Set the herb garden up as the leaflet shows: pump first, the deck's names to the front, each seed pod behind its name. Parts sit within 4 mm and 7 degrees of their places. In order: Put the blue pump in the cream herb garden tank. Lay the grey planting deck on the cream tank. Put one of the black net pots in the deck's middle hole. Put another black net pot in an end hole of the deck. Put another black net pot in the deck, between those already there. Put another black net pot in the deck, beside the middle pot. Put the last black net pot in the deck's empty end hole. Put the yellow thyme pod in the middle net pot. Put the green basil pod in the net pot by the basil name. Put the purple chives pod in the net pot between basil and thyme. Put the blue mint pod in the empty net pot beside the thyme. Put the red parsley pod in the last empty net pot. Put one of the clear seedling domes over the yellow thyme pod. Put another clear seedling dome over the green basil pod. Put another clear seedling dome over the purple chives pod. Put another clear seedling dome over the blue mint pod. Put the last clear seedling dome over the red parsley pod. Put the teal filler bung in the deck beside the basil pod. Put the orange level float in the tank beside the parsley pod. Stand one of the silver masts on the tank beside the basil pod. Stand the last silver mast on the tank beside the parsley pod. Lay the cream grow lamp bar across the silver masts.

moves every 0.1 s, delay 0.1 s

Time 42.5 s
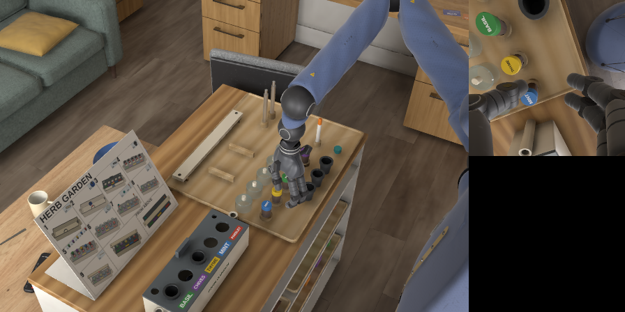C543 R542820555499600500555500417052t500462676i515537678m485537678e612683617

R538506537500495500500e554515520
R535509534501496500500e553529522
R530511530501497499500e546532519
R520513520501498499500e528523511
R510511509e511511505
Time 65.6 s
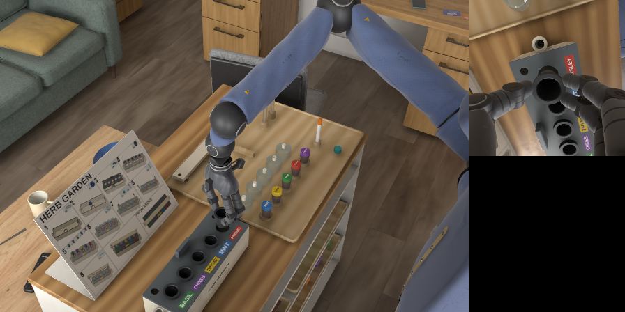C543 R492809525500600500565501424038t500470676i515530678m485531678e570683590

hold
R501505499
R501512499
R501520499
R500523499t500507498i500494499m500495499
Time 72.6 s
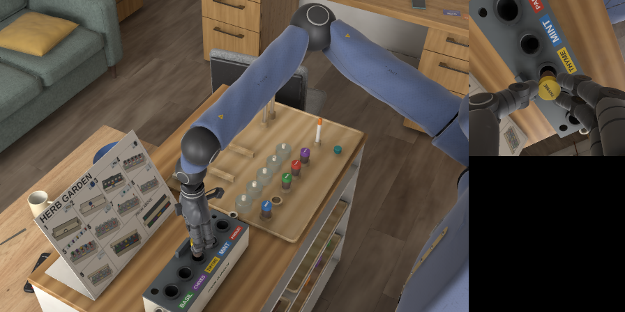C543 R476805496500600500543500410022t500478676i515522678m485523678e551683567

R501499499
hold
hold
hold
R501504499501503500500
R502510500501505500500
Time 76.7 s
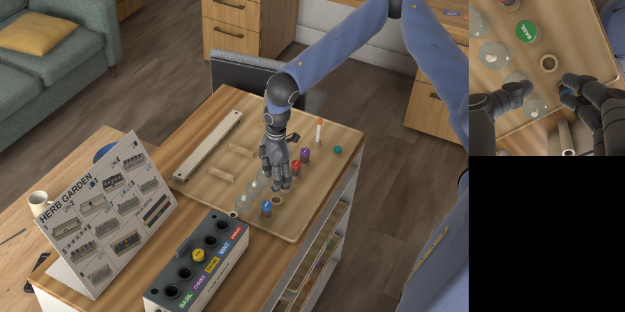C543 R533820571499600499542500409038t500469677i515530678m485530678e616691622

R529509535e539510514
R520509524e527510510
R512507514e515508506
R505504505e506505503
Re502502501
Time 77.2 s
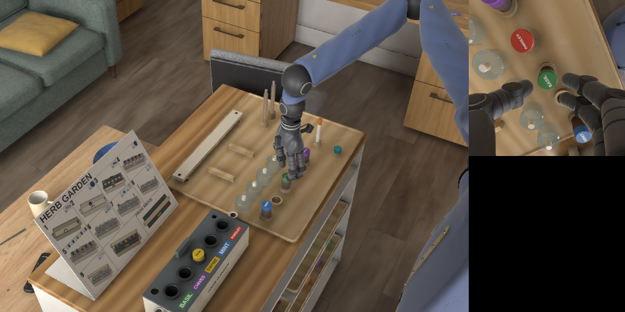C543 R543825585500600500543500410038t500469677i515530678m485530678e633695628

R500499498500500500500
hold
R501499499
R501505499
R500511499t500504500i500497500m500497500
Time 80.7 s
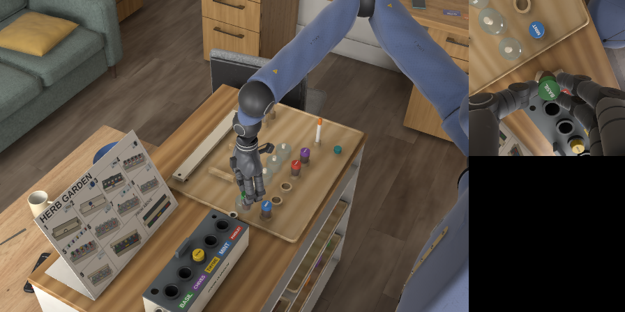C543 R508803536501600500543500410022t500478676i515522678m485523678e588679603

R466493453e460500467
R467493453e462500466
R467492453
R466492452
R467493453
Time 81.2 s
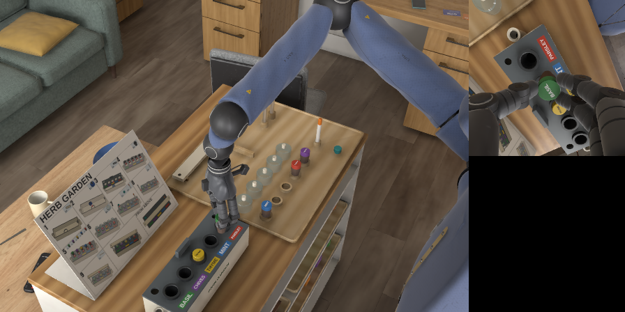C543 R490799511500600500543500410022t500478676i515522678m485523678e567678583

R466493452e467501459
R466492452e468499455
R467493453
R467496453
R467500454
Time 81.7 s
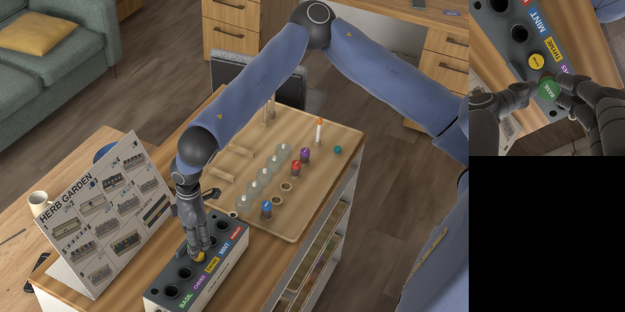C543 R472796486501600500543500410022t500478676i515522678m485523678e550678560

R469508456e473512454
R474516463
R484518476
R494516490
R499509499
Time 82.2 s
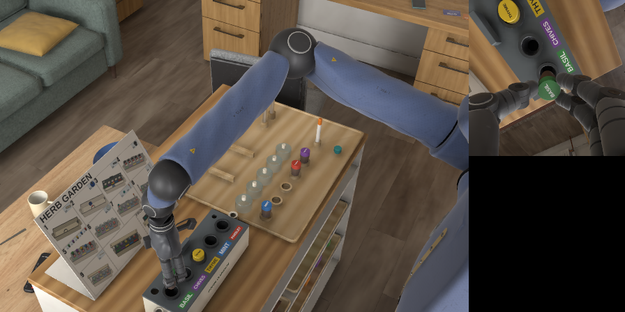C543 R459803468501600500543500410022t500478676i515522678m485523678e538684539

R501503500
hold
hold
hold
hold
R501499500
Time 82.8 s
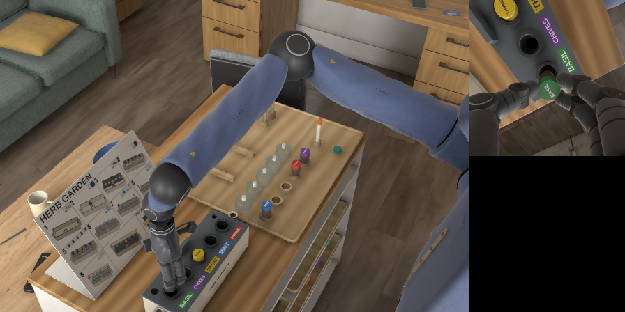C543 R459805468500600500543500410022t500478676i515522678m485523678e537686539

R502499500
hold
hold
hold
R501504499500501500500
R501510500
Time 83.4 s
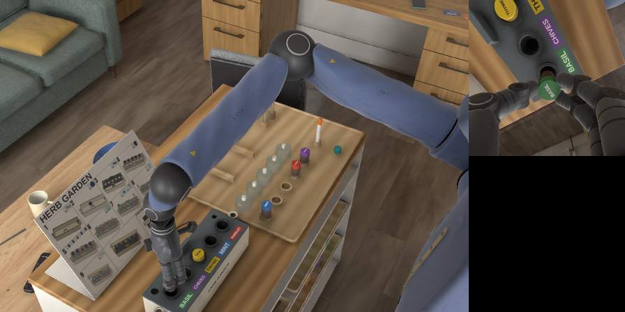C543 R460805468500600500543500410022t500478676i515522678m485523678e537686539

R501517500501501500500
R500520499
R501522498
R501520499t500507498i500494498m500493498
R501515499t500502499i500498499m500498499
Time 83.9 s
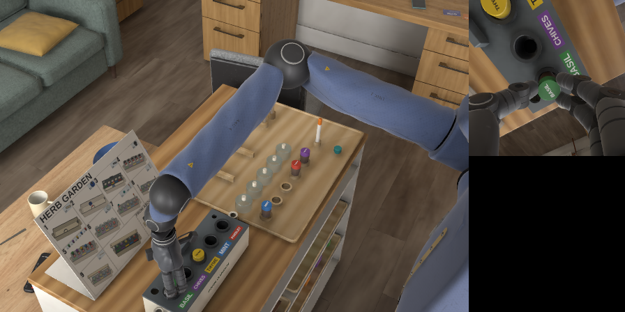C543 R460815468500600500542500409022t500478676i515522678m485523678e535692539

R501510499t500499500i500501500m500501500
R501504499t500498500i500502500m500502500
Rt500497500i500504500m500504500
Rt500496499i500505500m500505500
R500501499500500500500t500495500i500506501m500507501
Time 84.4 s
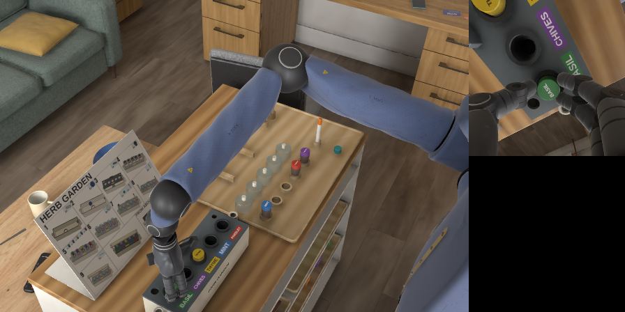C543 R460819468500600500542500409028t500474677i515524677m485525677e534695539

Rt500497500i500506501
R501499499t500497500i500507501m500507501
R501493499i500507501m500507501e501495498
R502485500t500499500i500503500m500503500e503490500
R509478510i500499500m500499500e508486511
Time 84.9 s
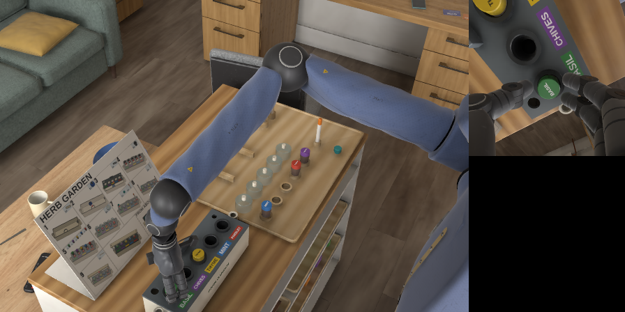C543 R460818468500600500542500409039t500469676i515531678m485532678e534694539

R517478522m500497500e514486524
R525485535e520489537
R532493543e524493545
R534500546e526496547
R534502547e527498546
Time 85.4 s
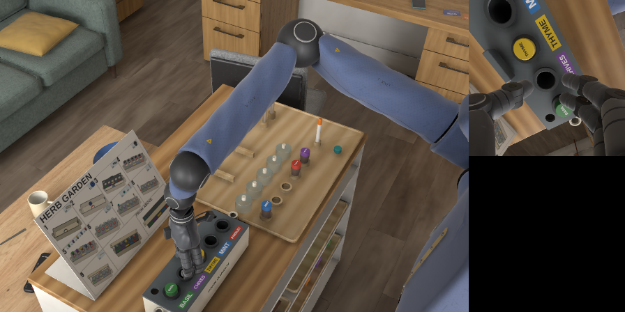C543 R471810485499600500542501409038t500469676i515530678m485530678e543687554

R533503546e528500544
R534503546e530500543
R534503546e532500541
R534503546e534500540
R534503545e534502538
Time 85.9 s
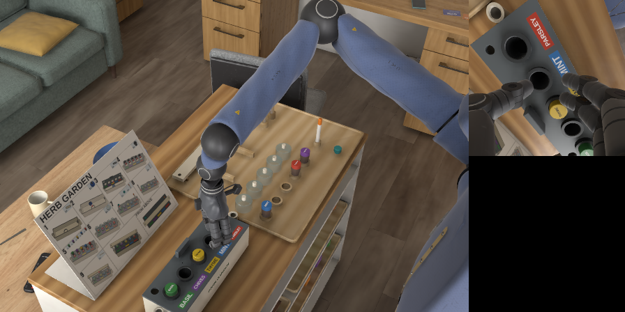C543 R488812510499600500542500409038t500469676i515530678m485530678e559685579

R534503546e536502537
R533503545500499499500e538502536
R533504545e539503534
R534503546e541503533
R534503546e543503531
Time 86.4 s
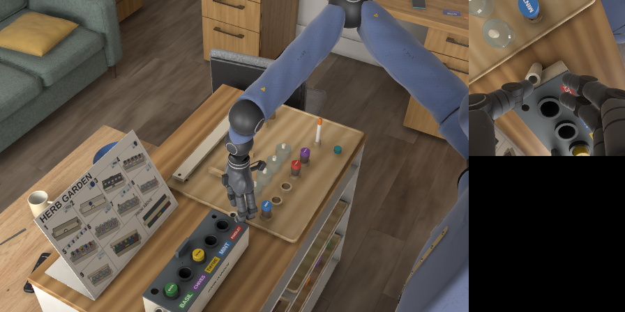C543 R504815533499600500543500410038t500469676i515530678m485530678e579685599

R533503545e543504529
R534503545e545505528
R533502546e545504525
R533503546e547506524
R534503546e548508523
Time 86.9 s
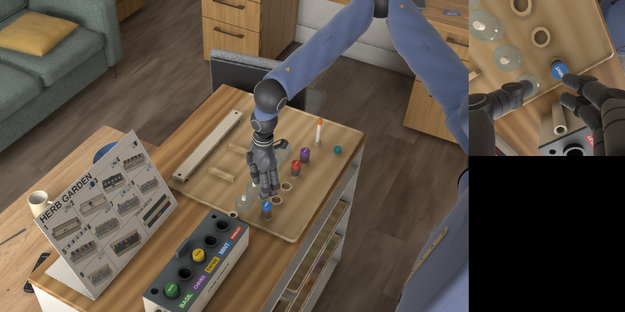C543 R523817561499600500543500410038t500469676i515530678m485530678e603687615

R534503545e547508520
R534502545e548508518
R533503545e548509516
R533503545e547510514
R533503545e548511513
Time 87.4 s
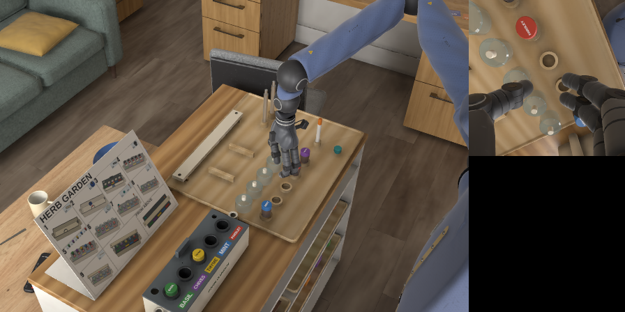C543 R540819586499600500543500410038t500469676i515530678m485530678e630690626

R534503546e546511510
R533504544e543512508
R531505543e541513507
R528506539e536513505
R521507527501499500500
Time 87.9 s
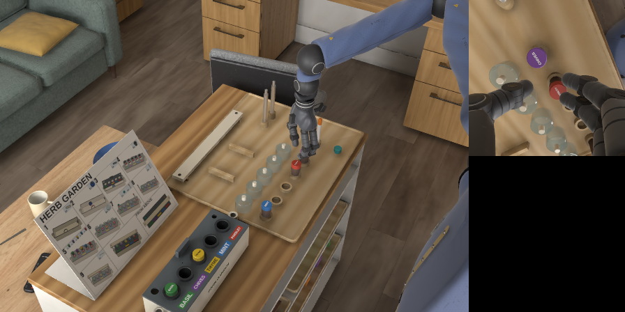C543 R557822611499600500543500410038t500469676i515530678m485530678e654696631

R512507515e515516504
R505503506
hold
hold
hold
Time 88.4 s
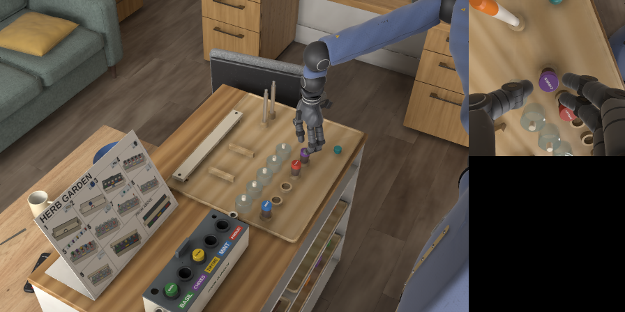C543 R562825618499600500544500410038t500469676i515530678m485530678e662701632

hold
hold
R500498498
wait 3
R500506498
R499512498t500504500i500496500m500496500
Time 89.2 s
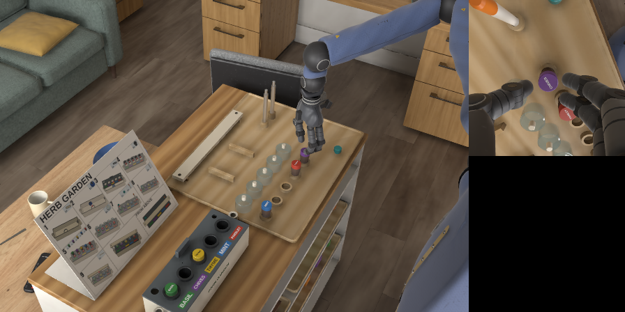C543 R562825617500600500544501410038t500469676i515530678m485530678e662701632

R499515498i500495500m500495500
R500512499500500500500t500504500i500495500m500495500e499514503
R501506499t500504500i500495500m500495500
R501501499t500504500i500495500m500495500
Rt500504500i500495500m500495500
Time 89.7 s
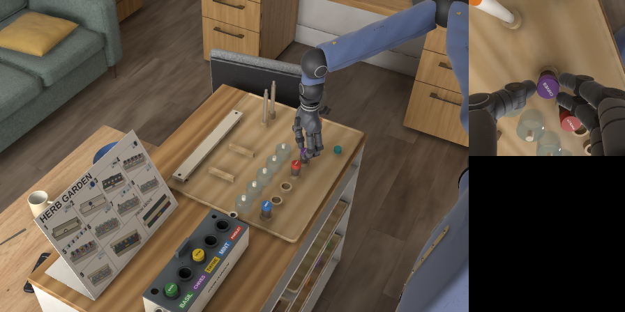C543 R561832617500600500544500410028t500474676i515524678m485524678e661705633

Rt500499500i500500499m500499500
R500498498t500503499i500497499m500498499
R500492499t500508497i500495498m500495498
R500483498t500511497i500492498m500493498
R498469495t500510497
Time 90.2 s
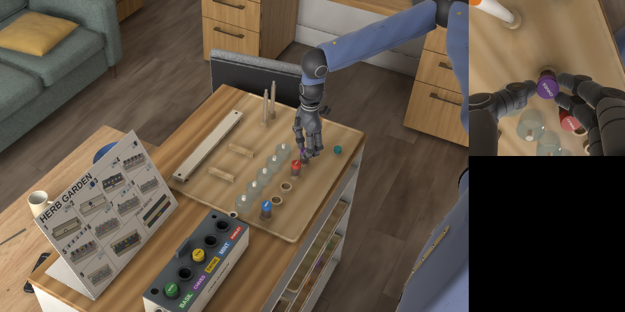C543 R561831617500600500544500410024t500475676i515522678m485522678e661705633

R494458490m500493498e499484496
R486456480e489479495
R479462469e477478494
R473473461e467482494
R470483457e461486494
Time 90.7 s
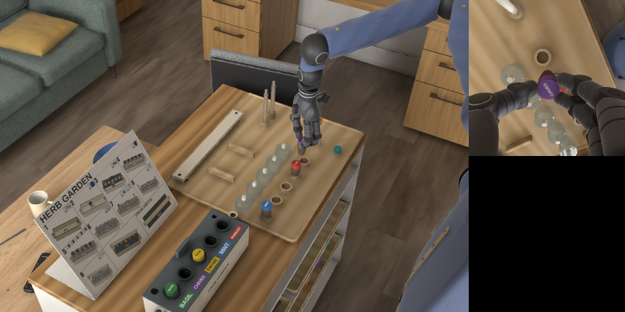C543 R556812609499600500544501410023t500477676i515522678m485521678e658696631

R468490455e457489493
R468493454e456491492
R469495454e456492490
R468494454e457492489
R468494454e455494487
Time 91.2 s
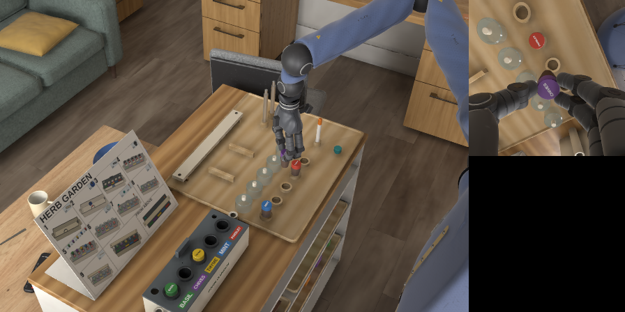C543 R540807586500600501543501410023t500477676i515522678m485521678e634688626

R468494454e455495485
R468495454e456496484
R468494454e456496482
R469494454e457498481
R468494454e456498478
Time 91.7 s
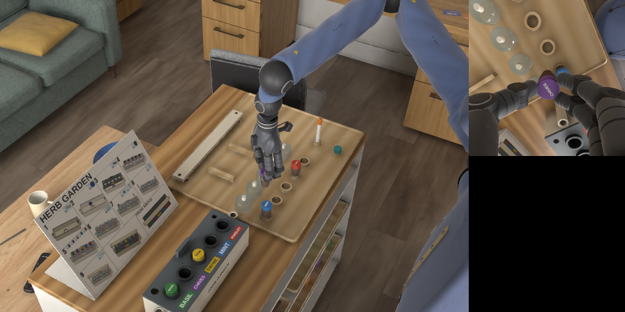C543 R524805564500600500544500410023t500477676i515522678m485521678e609684616

R468495454e457498476
R468494454e458498474
R469495454e458501473
R469495454e460500472
R468495454e460500469
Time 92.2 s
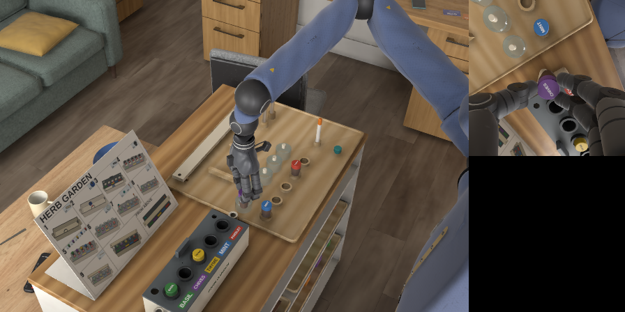C543 R506803538500600500544500410023t500477676i515522678m485521678e586681602

R468494454e462501468
R468494453e462502466
R468495453e463503465
R468495454e465503464
R468495454e467503462
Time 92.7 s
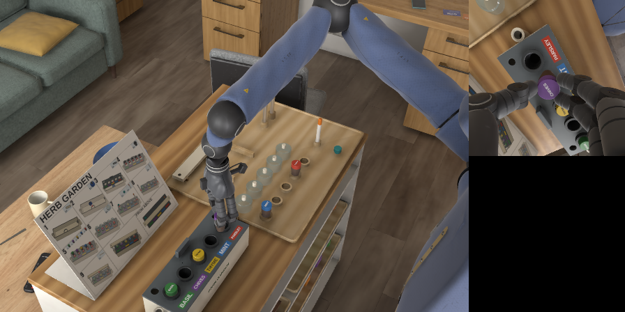C543 R489800513500600500544500410023t500477676i515522678m485521678e565681583

R468496454e467504460
R469499455e469506460
R471503458
R475508462
R483510474
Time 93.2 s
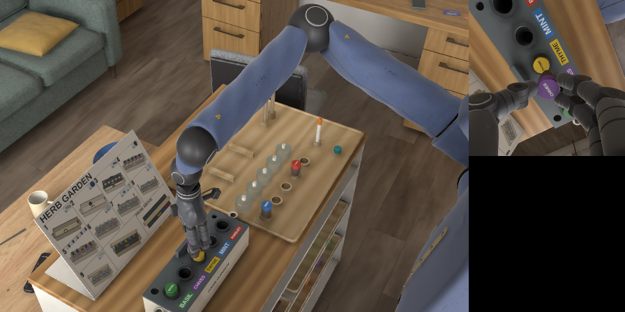C543 R472800489501600500544500410023t500477676i515522678m485521678e548682561

R492511487
R498507496
hold
hold
hold
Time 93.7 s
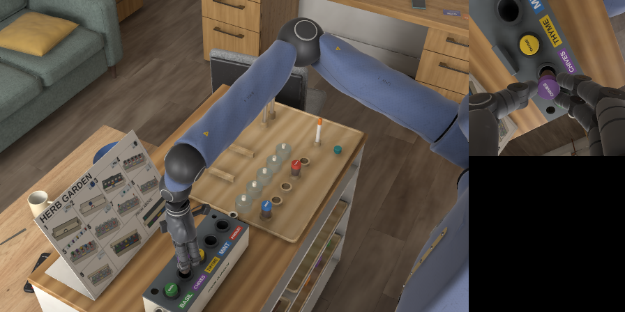C543 R468805482500600500544500410023t500477676i515522678m485521678e543686554

R500504498500501500500
R500509498500502500500
R500516499
R500521499
R500523498e494514498
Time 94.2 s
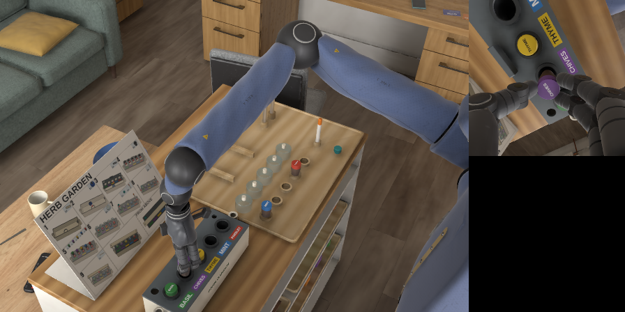C543 R467809482500600500542500409023t500477676i515522678m485521678e542689555

R500521498t500506498i500494498m500494498
R501515499t500502499i500498499m500498499
R501509499t500499500i500501500m500501500
R501504499t500498500i500502500m500502500
Rt500497500i500503500m500504500
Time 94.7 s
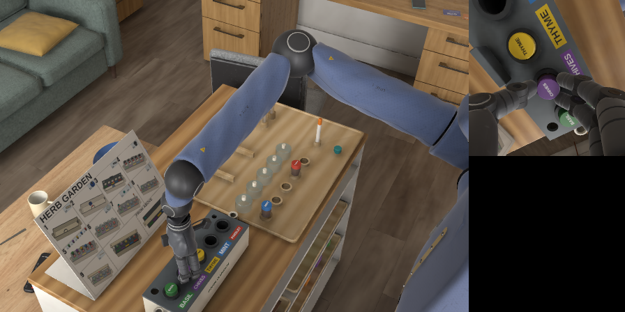C543 R467818482500600500542500409025t500475676i515523678m485522678e540695554

Rt500496500i500505500m500505500
R500500499501500500500t500496500i500506500m500507500
Rt500498500i500506500m500507500
R501498498t500498500i500506501m500507501
R501492499i500502501m500504501
